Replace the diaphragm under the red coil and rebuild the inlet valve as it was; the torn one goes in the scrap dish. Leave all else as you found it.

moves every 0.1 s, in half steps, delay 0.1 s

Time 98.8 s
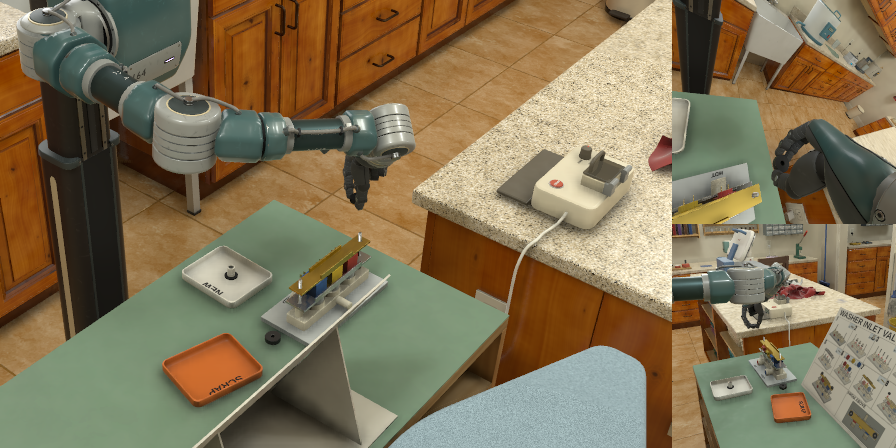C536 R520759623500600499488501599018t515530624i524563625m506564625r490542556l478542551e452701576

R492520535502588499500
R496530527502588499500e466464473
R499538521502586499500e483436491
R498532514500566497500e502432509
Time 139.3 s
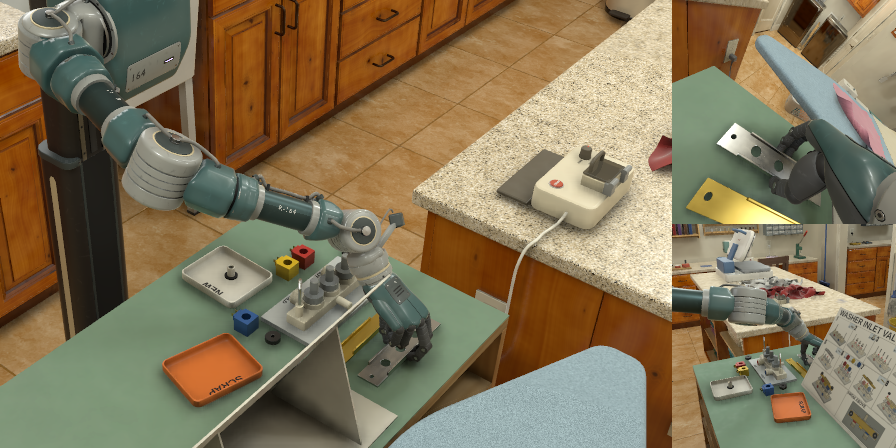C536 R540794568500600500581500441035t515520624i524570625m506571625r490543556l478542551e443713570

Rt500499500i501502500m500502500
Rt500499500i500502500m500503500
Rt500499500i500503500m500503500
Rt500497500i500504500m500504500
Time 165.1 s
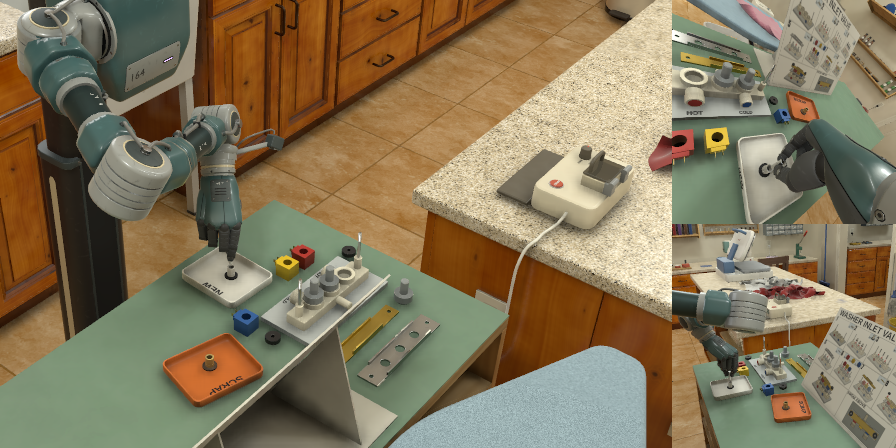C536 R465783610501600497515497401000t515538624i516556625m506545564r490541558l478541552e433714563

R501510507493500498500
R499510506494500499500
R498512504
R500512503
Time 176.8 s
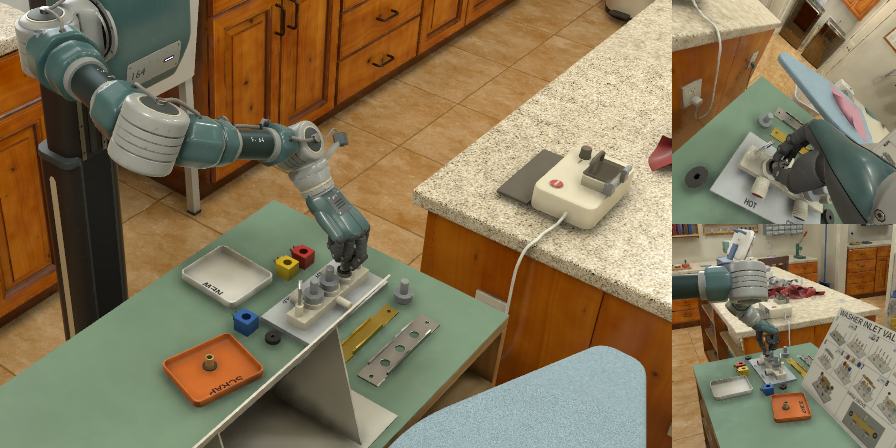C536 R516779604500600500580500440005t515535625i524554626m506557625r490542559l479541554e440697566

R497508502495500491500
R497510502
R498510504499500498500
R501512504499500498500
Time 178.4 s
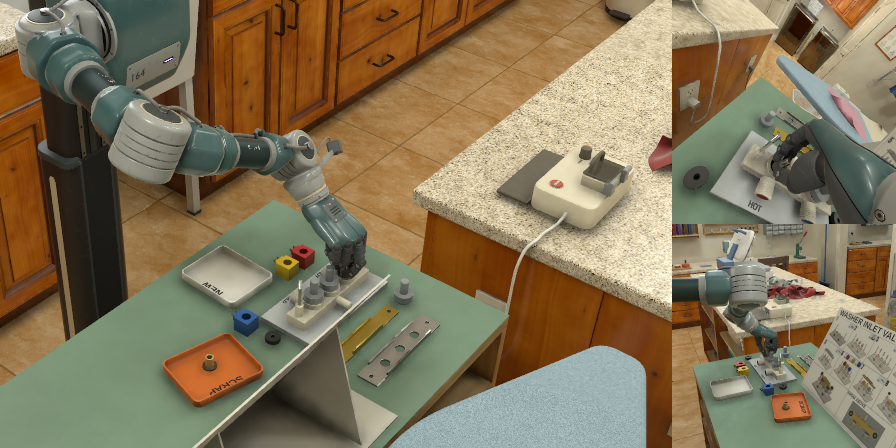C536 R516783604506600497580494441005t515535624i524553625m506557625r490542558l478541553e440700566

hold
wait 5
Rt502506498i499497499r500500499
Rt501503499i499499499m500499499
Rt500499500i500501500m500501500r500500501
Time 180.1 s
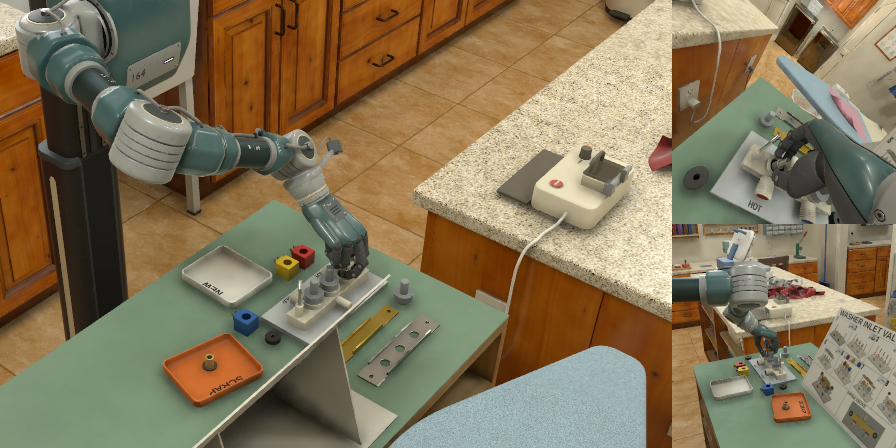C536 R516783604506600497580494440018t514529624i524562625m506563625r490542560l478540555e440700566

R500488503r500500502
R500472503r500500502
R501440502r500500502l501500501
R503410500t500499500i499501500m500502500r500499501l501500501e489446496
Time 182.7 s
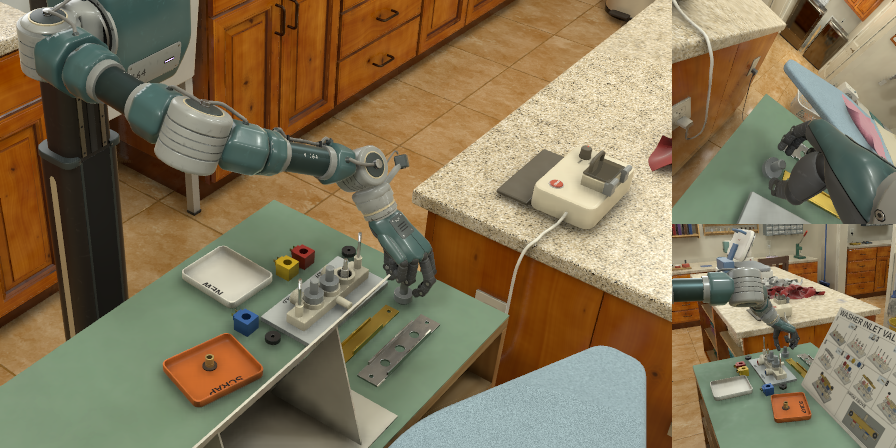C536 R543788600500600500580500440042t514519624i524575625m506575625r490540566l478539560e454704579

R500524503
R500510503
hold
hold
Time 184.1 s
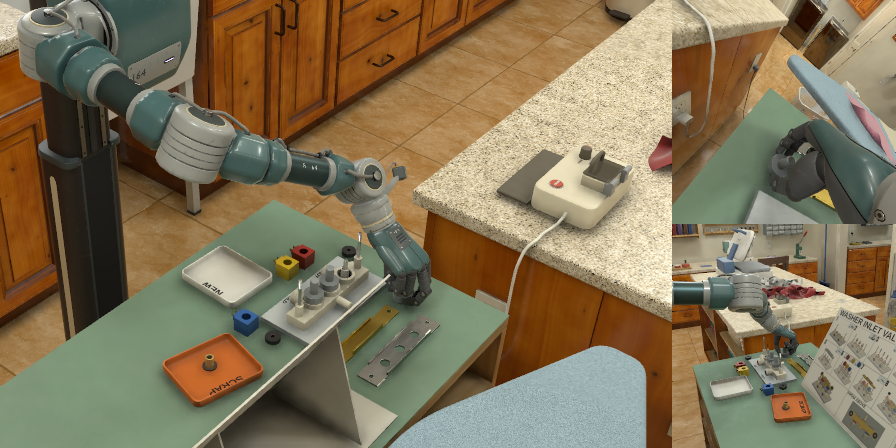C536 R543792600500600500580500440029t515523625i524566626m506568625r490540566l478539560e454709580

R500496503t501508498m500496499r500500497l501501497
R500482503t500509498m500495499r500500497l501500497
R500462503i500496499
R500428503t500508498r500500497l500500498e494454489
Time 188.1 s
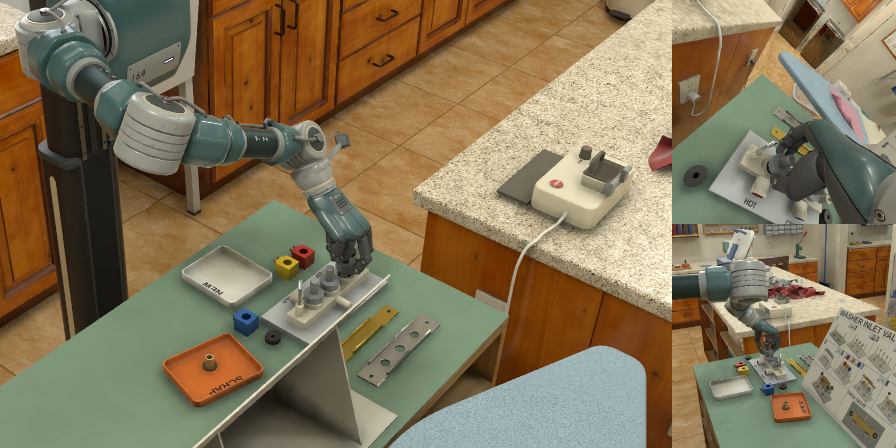C536 R516780604498600497580499440027t515526624i524567625m506568625r490543556l478542551e442697568

R498510501e504504502
R498512501e502502503
R500510503
R500506503
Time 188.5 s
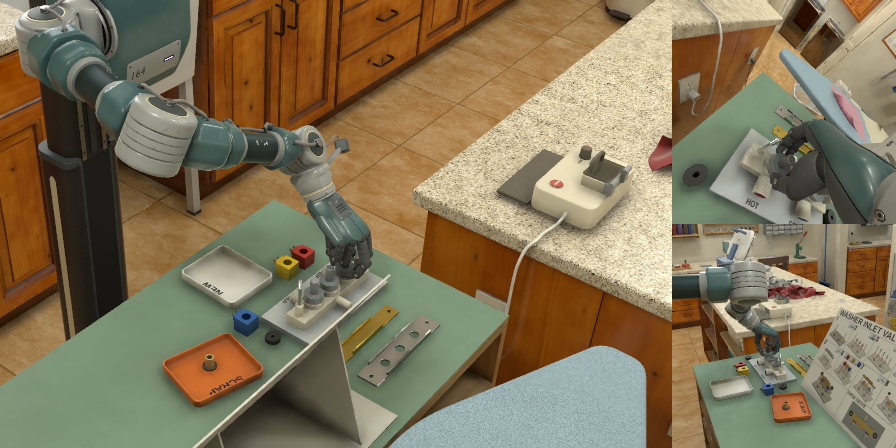C536 R516783604498600497580499440027t515526624i524567625m506568625r490543556l478542551e442698568

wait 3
Rt501508498i499497499m500496499
Rt500502500i500499500m500499500
Rt500499500i500501500m500501500
Rt500499500i500502500m500501500
Rt500498500i500502500m500502500
Rt500498500i500503500m500503500
Rt500496500i500504500m500504500
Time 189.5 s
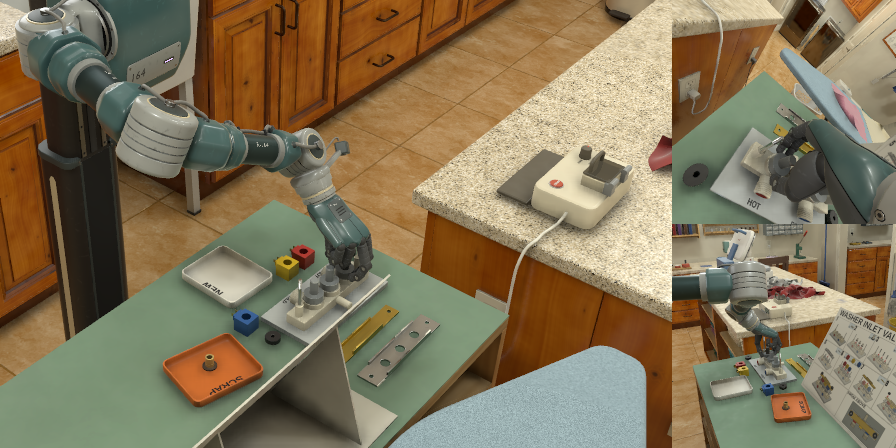C536 R516784604498600497580499440031t515523624i524569625m506569625r490543556l478542551e442698568

Rt500497500i500504500r500499502l500499502
Rr500497504l501498503
Rr500498506l501498505
R500494503r500500504l501499503
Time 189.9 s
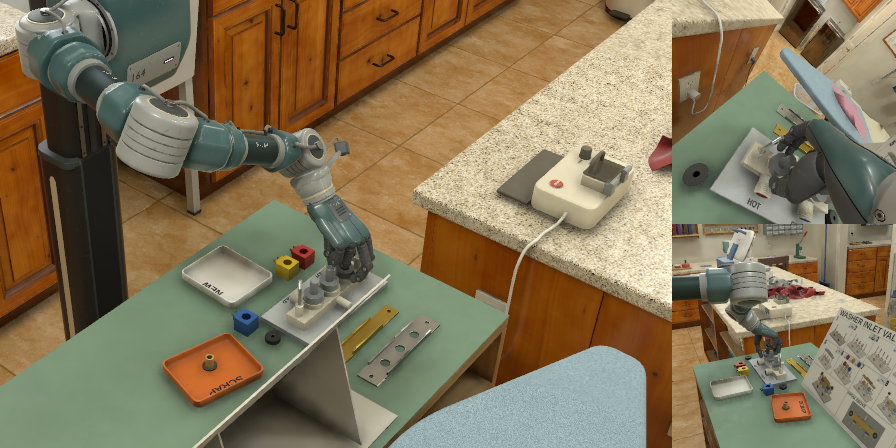C536 R516784604498600497580499440038t515520624i524573625m506573625r490542558l478541553e442698568

R500480503m501500500r500500503
R500458503r500500502l500500502
R501430502r500500502
R505410496t500496500i499504500m500504500r500500502e485446494
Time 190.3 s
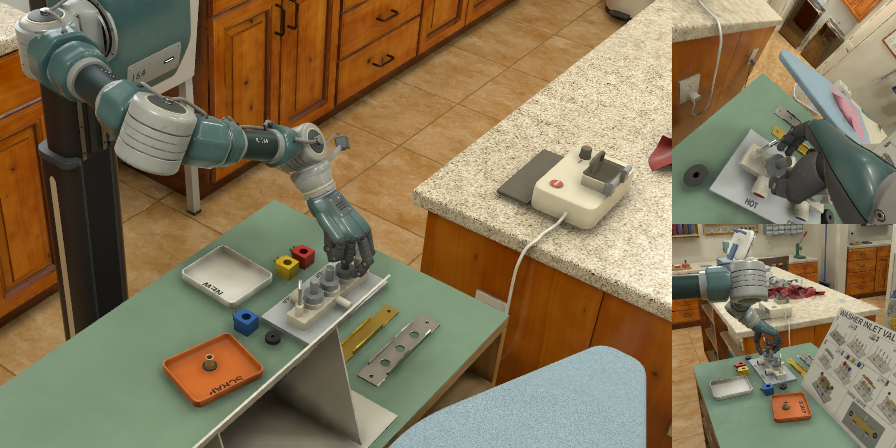C536 R516780604498600497580499440038t515520624i524573625m506573625r490541563l479539556e442696568

R515412478t500495500i499505500m500505500r500500502l500500502e482446494
R529430456502500499500m500505500e477460490
R545460431r500500502e483486491
R557484417502500499500l501500501e488504492
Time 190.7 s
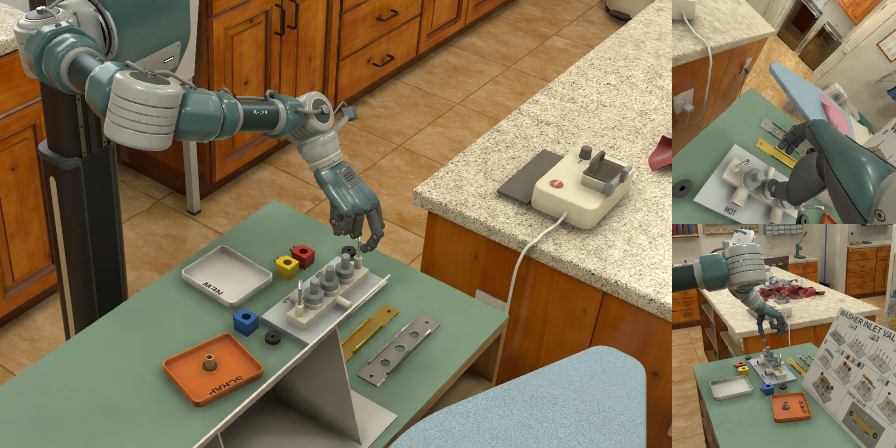C536 R519763599499600497580499440047t515516624i523578625m507578625r490541565l478539559e438686566

R560496412502498499500e500514497
R560502412503498498500e504520499
R557512414e514530504
R550530422e520538509
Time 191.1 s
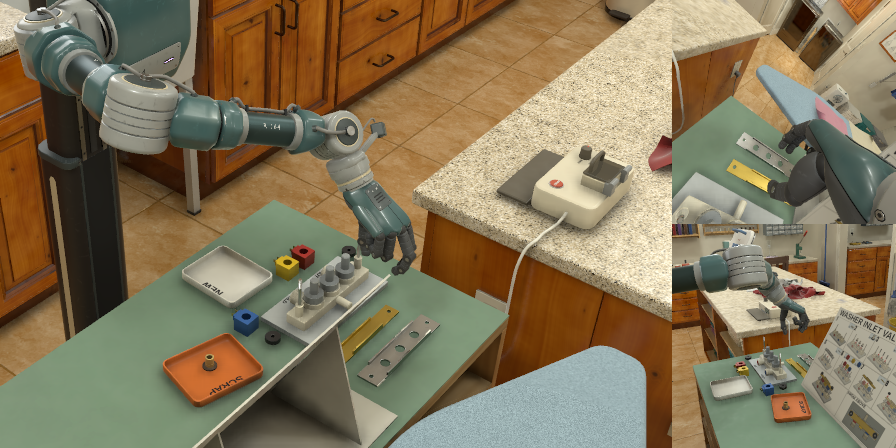C536 R532761581499600499581500441048t515515624i523578625m507579625r490541566l479539560e437688565

R536562446500500497500e524552511
R520586471e526558513
R505594491
R500584500
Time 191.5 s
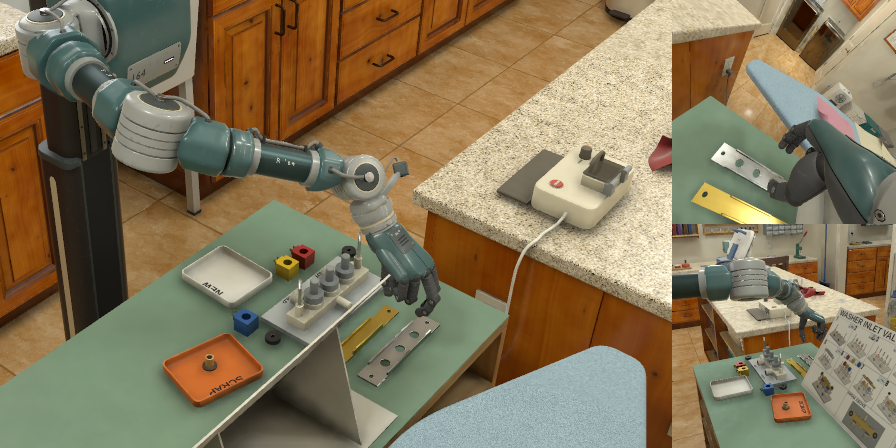C536 R540772568500600500581500441049t515515624i523578625m507579625r490541566l479539560e441697567

R498562504
R498538504
R498518504
R498506504
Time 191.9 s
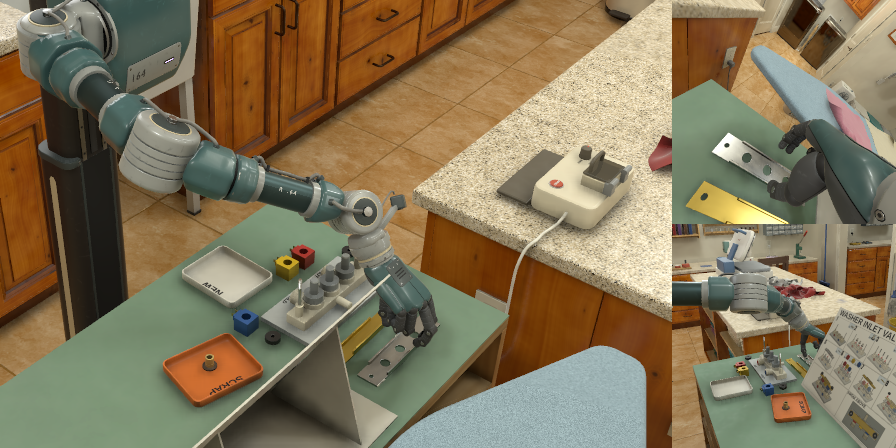C536 R540786567500600500581500441049t515515624i523578625m507579625r490541566l479539560e443705569

hold
hold
R500500503
hold
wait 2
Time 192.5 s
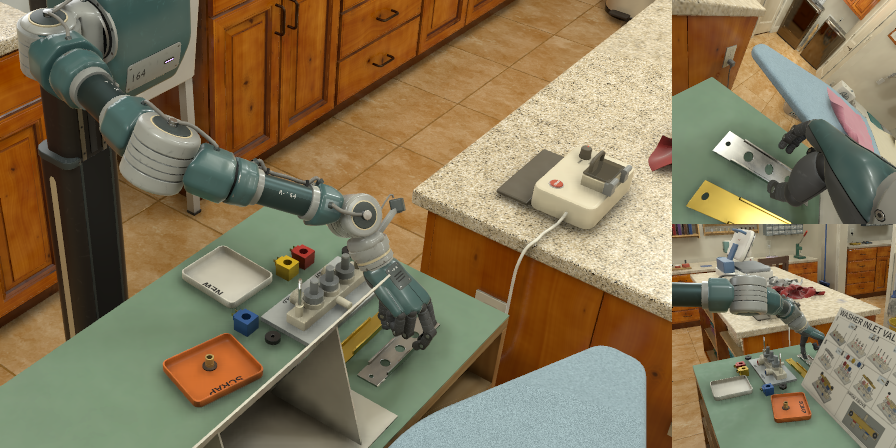C536 R540787567501600500581500441049t515515624i523578625m507579625r490541566l479539560e443706569

hold
hold
R498496504
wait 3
R500516503
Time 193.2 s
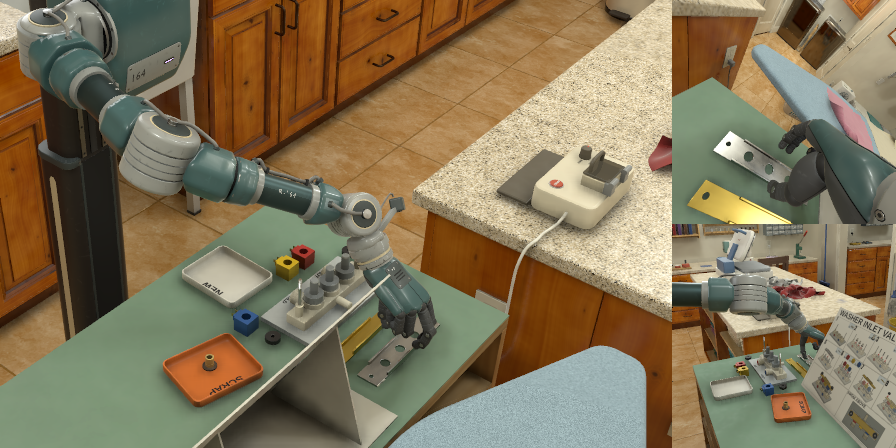C536 R540786568501600500581500441049t515515624i523578625m507579625r490541566l479539560e443706569

R498532504e510518510
R498538504500498503500
R500528503
R498516504500500500500
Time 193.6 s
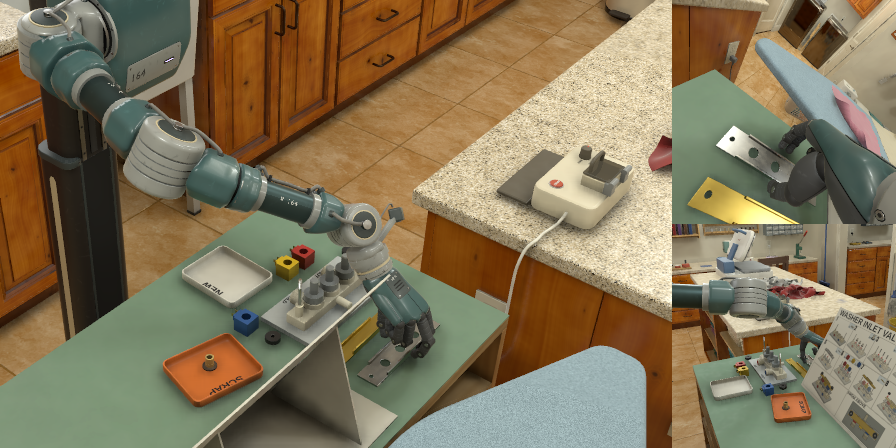C536 R540792568499600500581500442049t515515624i523578625m507579625r490541566l479539560e444708570

hold
hold
Rt500503500i500497500m500497500
Rt500505500i500495500m500495500
Rt500505500
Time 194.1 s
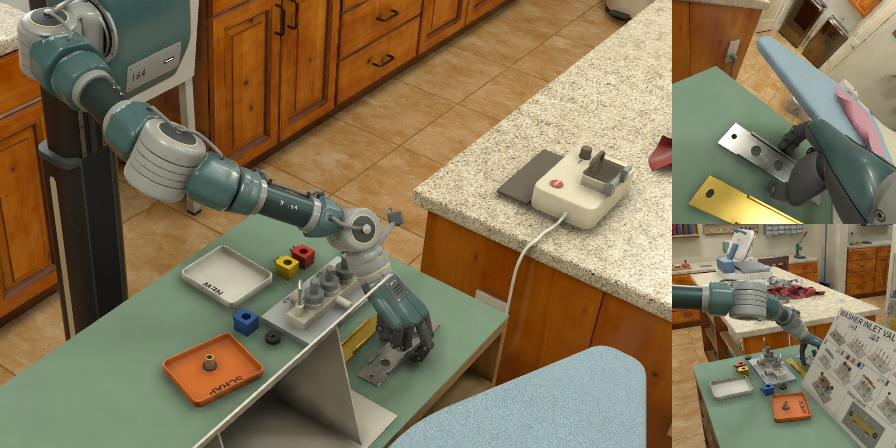C536 R540794568500600500581500442048t515515624i523578625m507579625r490541566l479539560e444710570

Rt500505500i500495500m500495500
Rt500504500i500495500m500495500
Rt500499500m500495500
Rt500503500i500499500m500499500
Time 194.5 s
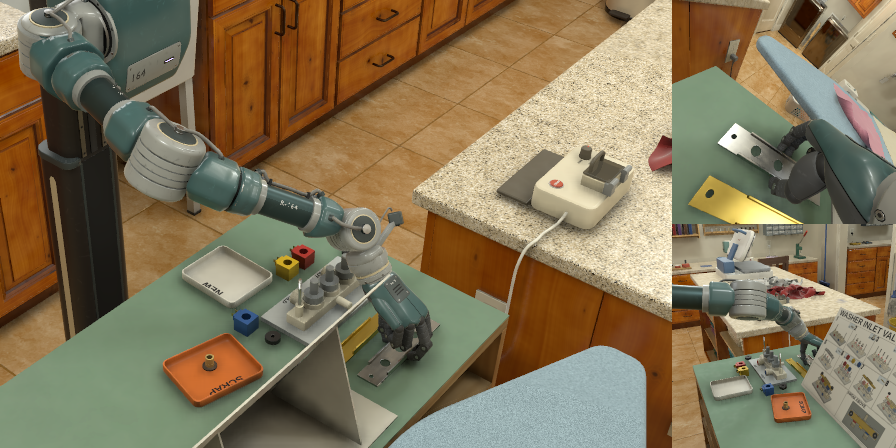C536 R540794568500600500581500442037t515520625i523572626m507572625r490541566l479539560e444710570

Rt501511498i500496499m500497499r500500498l500500498
Rt501519496i499494499m499494498r500500497
Rt501520495i499492498m499492497l501500497
R498496501t501520495i499490498m499490497r500500497
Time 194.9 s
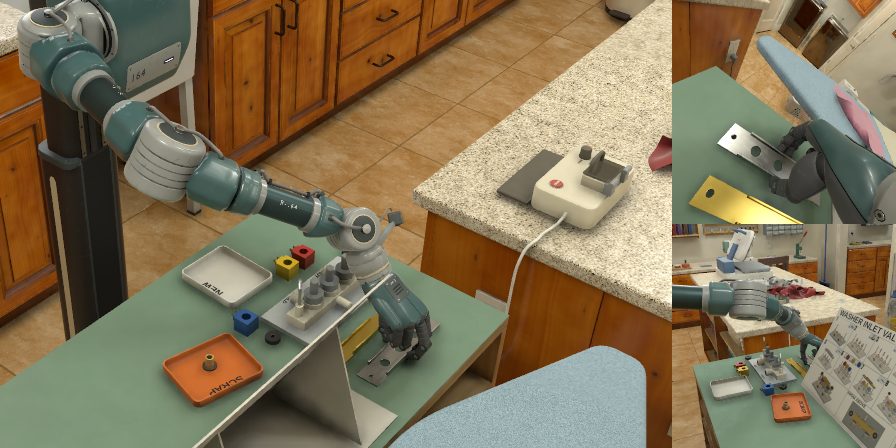C536 R540794568500600500581500442035t515521624i523572625m506572625r490541564l479539558e444710570

R498482501r500500497l501501497
R500458500
R501424502r500500497l500500498
R498396507l500500498e486438486
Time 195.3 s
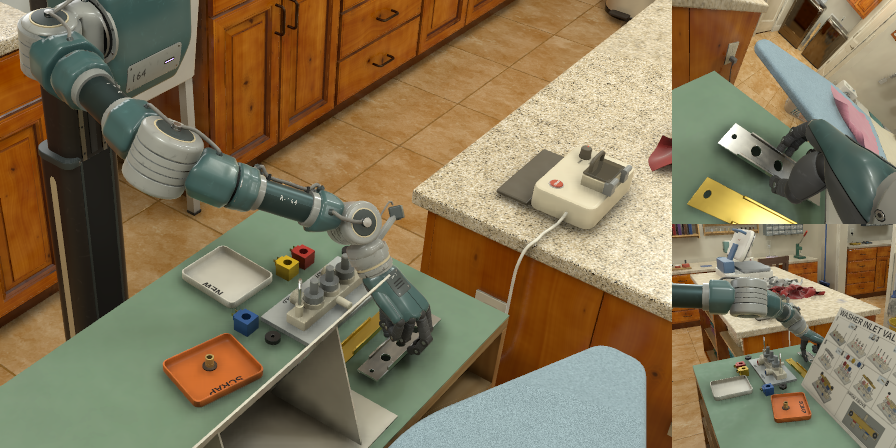C536 R540789568500600500581500442035t515522624i523572625m506572625r490541561l479540555e444708570

R487386516
R471394528r500501497l500501498
R447424549e465448479
R428454567e460458478
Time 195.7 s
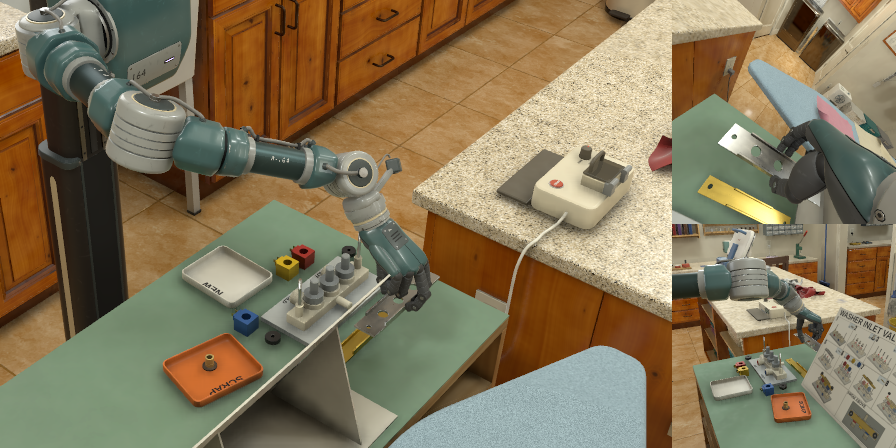C536 R536767571500600500581500441035t515522624i523572625m506572625r490541558l479540553e439695565

R415480580r500501498l500501499e461472480
R414492581e465486482
R420498573e474492487
R433500563501502502500e484494492
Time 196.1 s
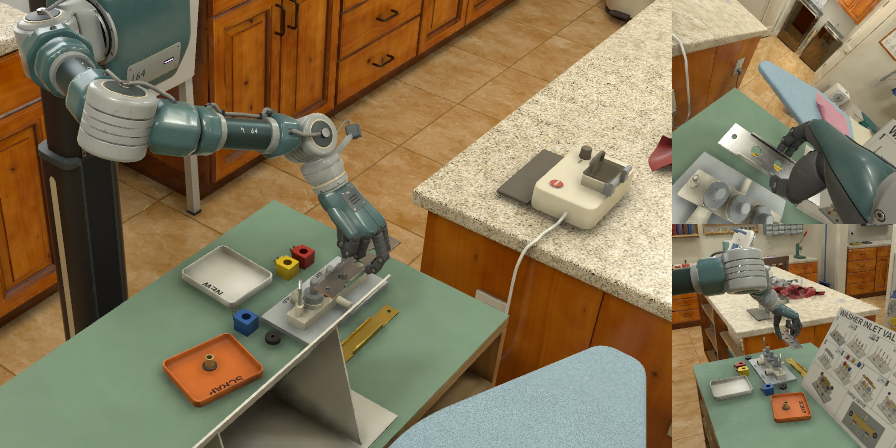C536 R519763587500600500581499442035t515522624i523572625m506572625r490542556l478542551e430688561

R454504544e492498496
R473508527e500504500
R487506513
R495504507
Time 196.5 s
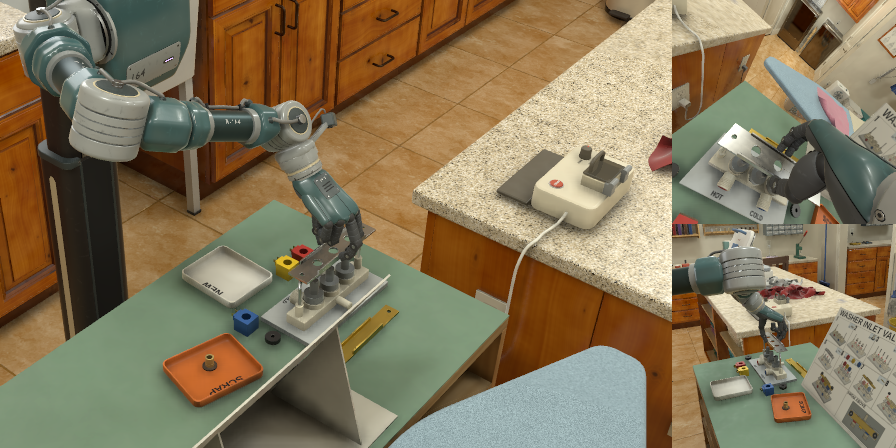C536 R510764594500600500581500441035t515522624i523571625m506571625r490542556l478542551e428687560

hold
hold
hold
hold
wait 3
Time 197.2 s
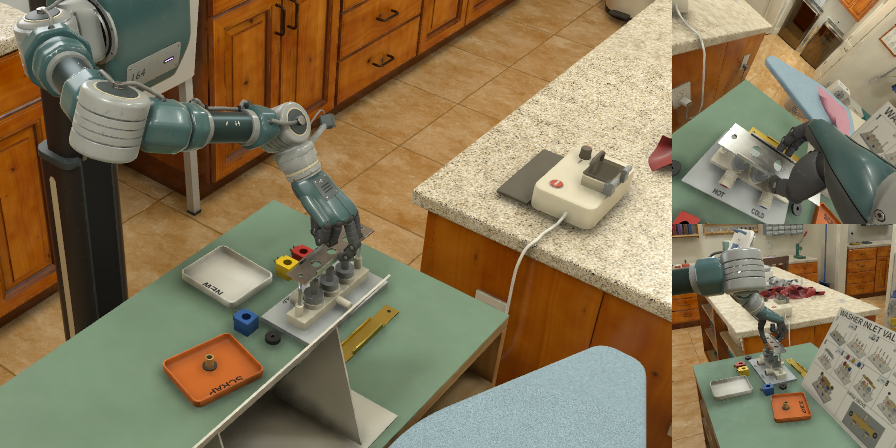C536 R510765594500600500581500441035t515522624i523571625m506571625r490542556l478542551e428688560

R501500504
R499504506499500498500
R498508504
R498510504497500500500
R498510504497500500500
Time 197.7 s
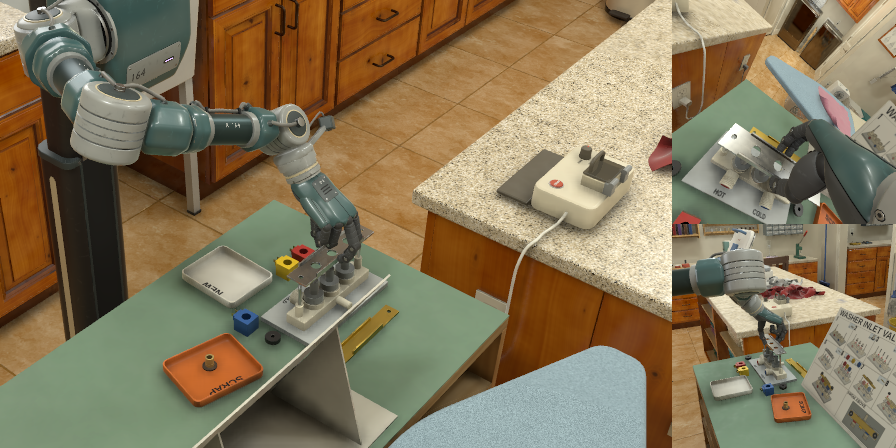C536 R510766595500600500581500441035t515522624i523571625m506571625r490542556l478542551e428688560

R499510506499500498500
R498510504
R498508504
R500508503
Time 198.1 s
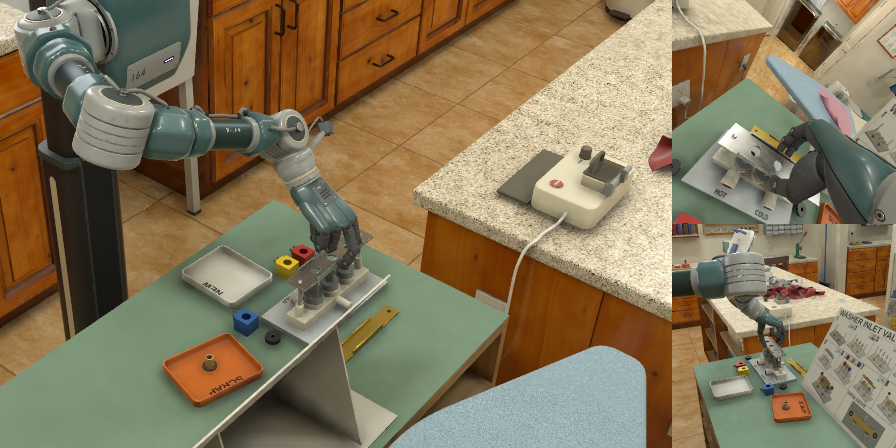C536 R510769595501600499581499441035t515522624i523572625m506572625r490542556l478542551e429690560

R500510503
R500510503
R500510503
R500510503
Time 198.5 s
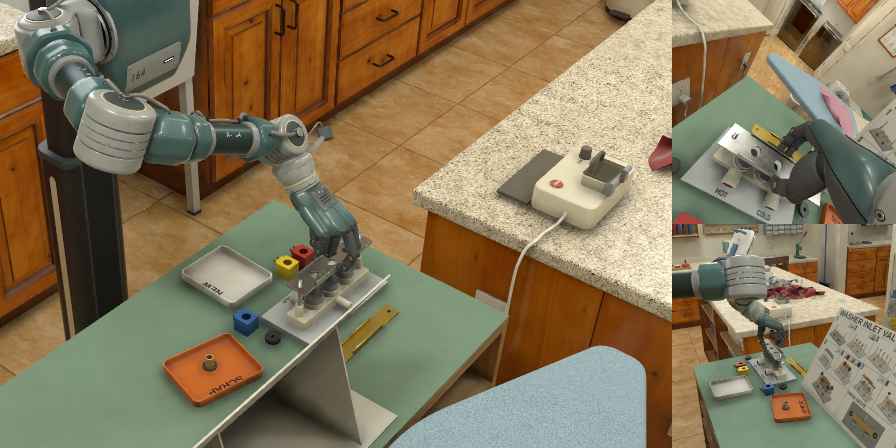C536 R510771595501600499581499441035t515522624i523572625m506572625r490542556l478542551e429692560

R498510504
R500508503e505500503
R500508503
R500508503
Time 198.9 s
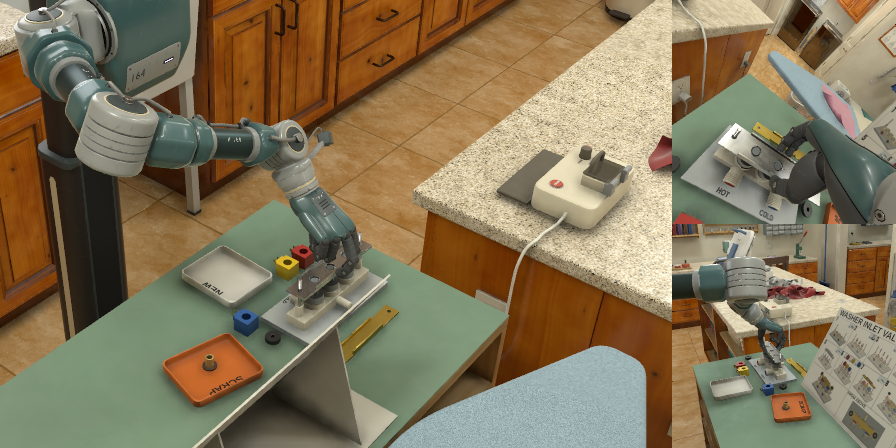C536 R510774595501600499581499441035t515522624i523572625m506572625r490542556l478542551e430693560

R498510501
R498510501
R498510504
R498510504
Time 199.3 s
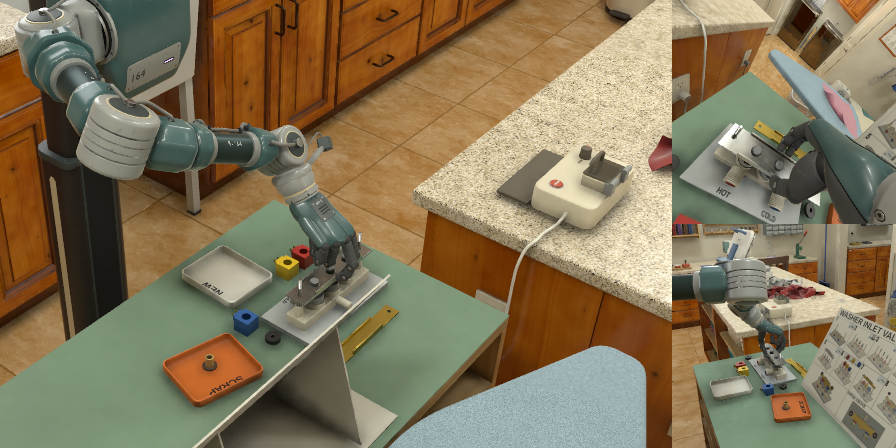C536 R510776595501600499581499441035t515522624i523572625m506572625r490542556l478542551e430694560

R500510503
R500508503
R500508503
R500508503
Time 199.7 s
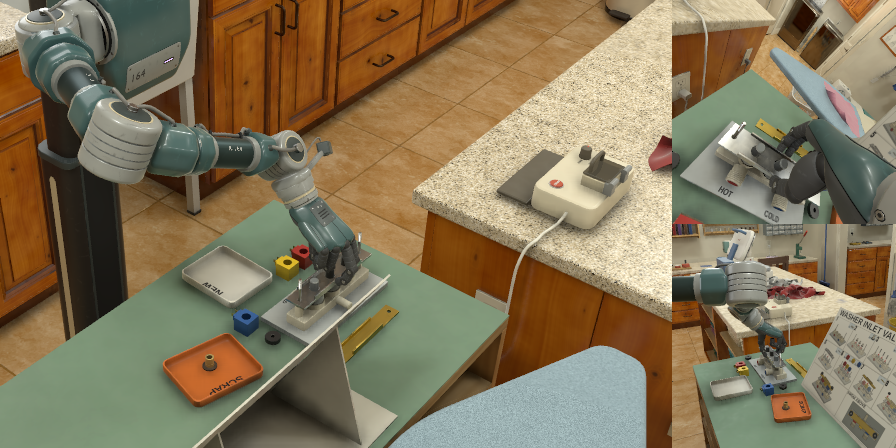C536 R510779595501600499581499441035t515522624i523572625m506572625r490542556l478542551e431696560

hold
R500500503
hold
hold
hold
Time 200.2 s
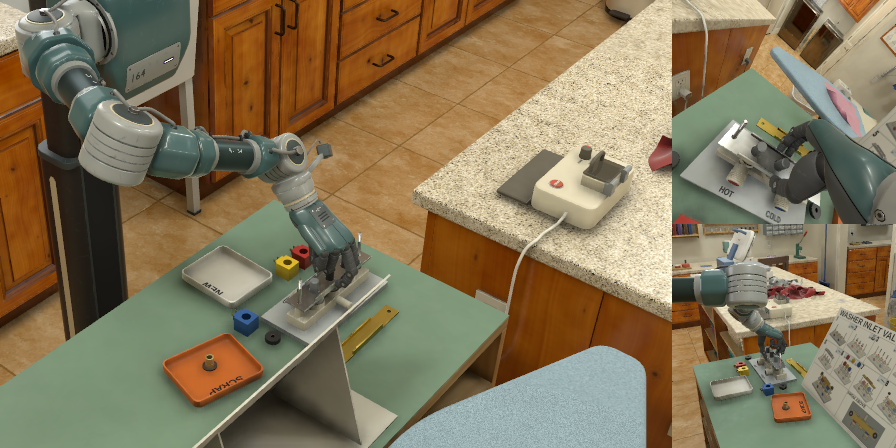C536 R510780595501600499581499441035t515522624i523571625m506571625r490542556l478542551e431697561

hold
R500500503
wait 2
R500502503t501513498i499492499m500493498r500501500
Rt500504500i500498500m500498500r500501500
Rt500499500i500501500m500501500r500499500
Rt500499500i500502500m500502500r500499500
Rt500499500i500502500m500502500
Rt500498500i500503500m500503500
Rt500496500i500504500m500503500
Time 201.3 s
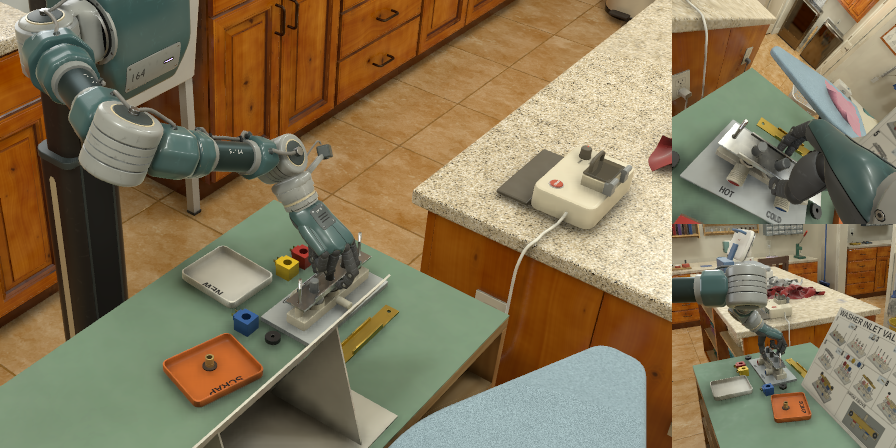C536 R510780595501600499581499441039t515519625i523574626m506574626r490542556l478542551e431697561

Rm500503500
Rt500498500r500499502l500499503
Rr500499506
R498494501l501498506
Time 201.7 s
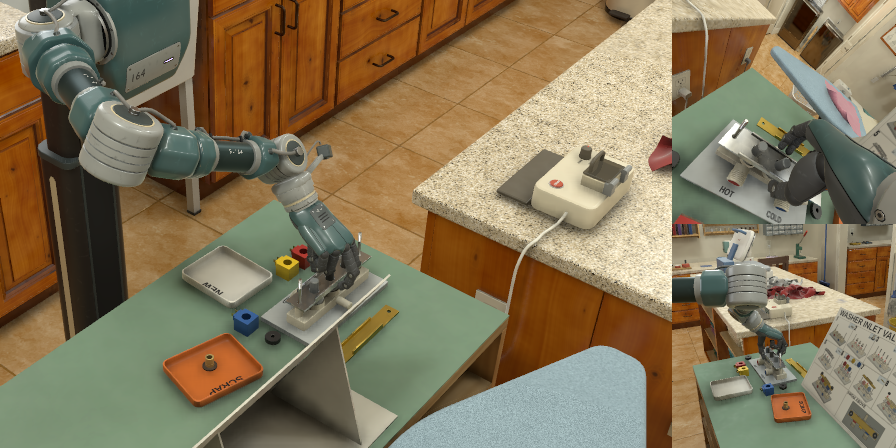C536 R510780595501600499581499441046t515516625i523577626m506577626r490541557l478541553e431697561

R498478501
R500456503r500500502l500500503e493470498
R498426501r500500502l500500502e489450499
R490406497t500498500i500502500m500503500l500500502
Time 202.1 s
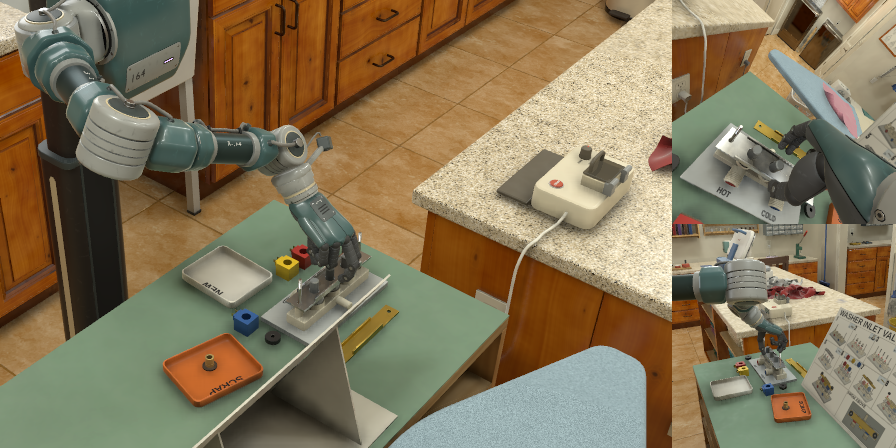C536 R510774595501600499581498441046t515516625i523577626m506577626r490541563l479540558e430694560

R462416484r500500502
R432444472r500500502
R409472460501500502500e400484467
R400492454e386496468
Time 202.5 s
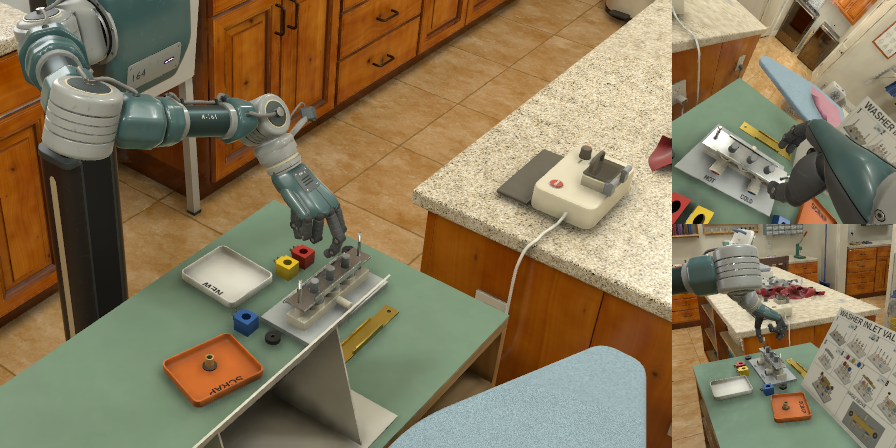C536 R500759590501600499581498441050t515514625i523579626m506580626r490540565l479539559e419685557

R396506452e378508474
R401522456e381520482
R423552467501500502500
R448580480
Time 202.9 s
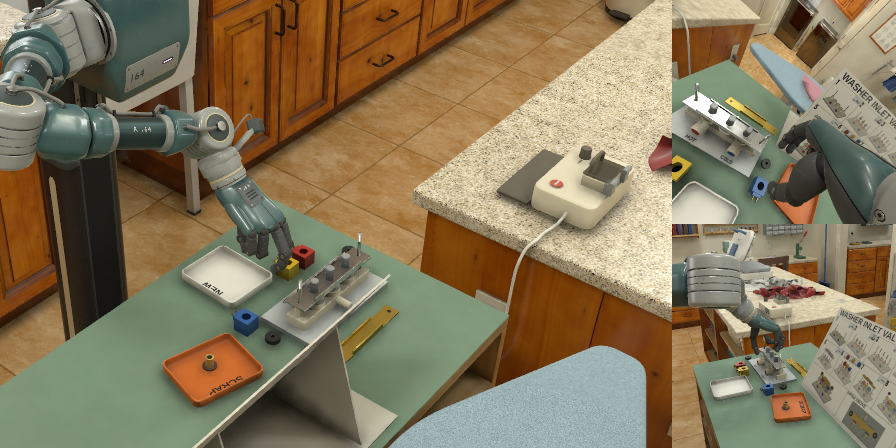C536 R479762580501600499581499441051t515514625i523579626m506580626r490541566l479539559e395686551

R475596491
R493594498e516542498
R500574503e519532498
R500548503
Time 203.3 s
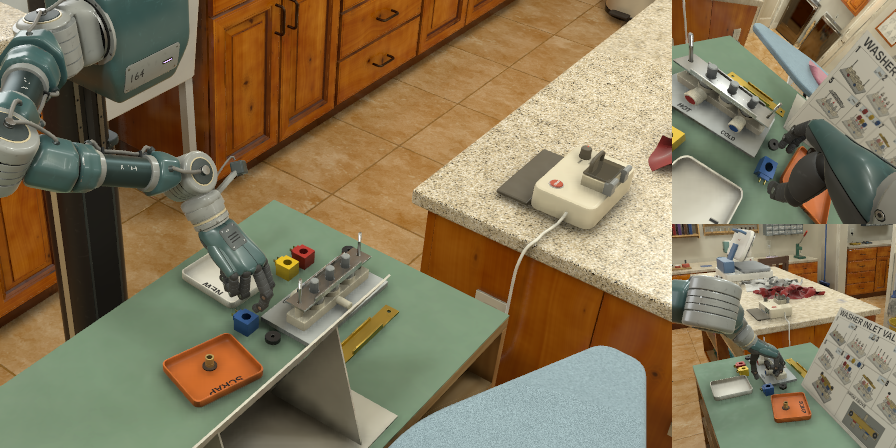C536 R474781577500600500581500441051t515514625i523579626m506580626r490541566l479539559e391696550

R497524502
hold
R500500503
hold
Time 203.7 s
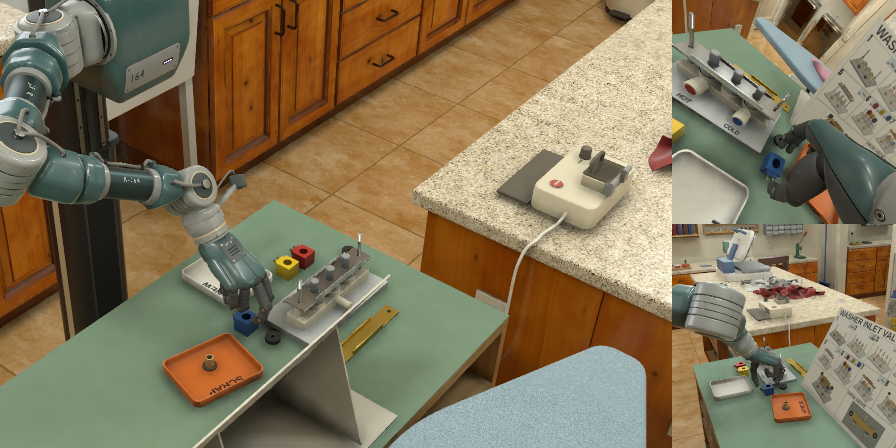C536 R474786577500600500581500441051t515514625i523579626m506580626r490541566l479539559e392699550

hold
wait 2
R501512504498498501500
R501522504498496501500
R500526503e496526501
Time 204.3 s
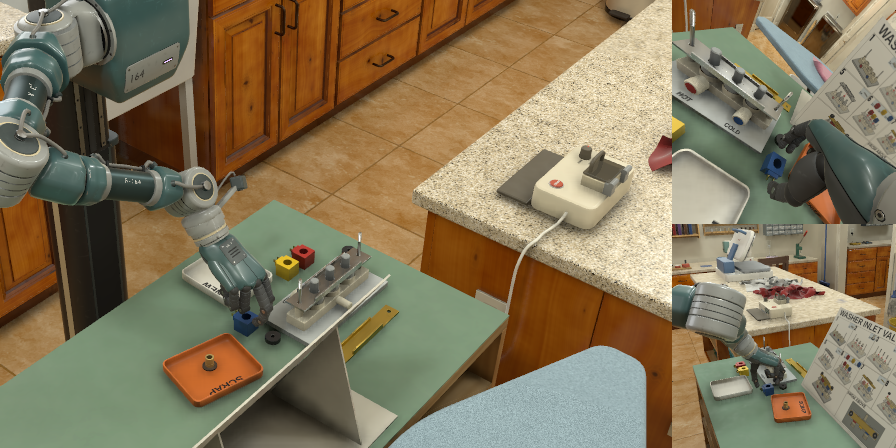C536 R474788578500600500581500442051t515514625i523579626m506580626r490541566l479539559e393700550

R500522503e490530500
R498514501
hold
hold
